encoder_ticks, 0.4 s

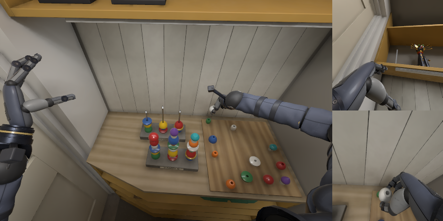R joints 54 63 -76 91 34 -51 96, 601 -407 200, 20 21 -96, 74 -67 0, 24, tips 15 19 124, 15 71 125, 7 45 62, -10 42 56, -22 42 51. L joints 4 34 -4 132 -11 -10 89, 517 182 554, 72 -69 -3, -41 -39 -82, 96, tips 15 12 123, 21 -106 124, 4 -106 125, -13 -107 122, -28 -104 102. Torso joints 896. Camera 127 -20 787, 66 -17 -73, -25 -97 0
2666,2766,1182,3080,2437,1471,3140,24,15,19,124,15,71,125,7,45,62,-10,42,56,-22,42,51,2089,2432,1998,3545,1922,1931,3056,96,15,12,123,21,-106,124,4,-106,125,-13,-107,122,-28,-104,102,896

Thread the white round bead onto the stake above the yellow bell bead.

2731,2699,1179,3136,2463,1397,3091,8,16,37,120,17,53,120,7,44,63,-11,43,55,-22,42,51,2089,2432,1998,3546,1922,1931,3056,96,15,12,123,21,-106,124,4,-106,125,-13,-107,122,-28,-104,102,896
